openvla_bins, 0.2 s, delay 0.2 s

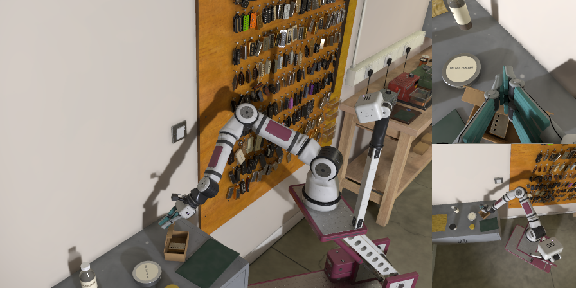R -212 332 1791, -74 64 21, -21 -52 83, 0. Camera 1381, 1 -85 -53

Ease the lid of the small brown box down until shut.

141 135 131 128 128 128 1
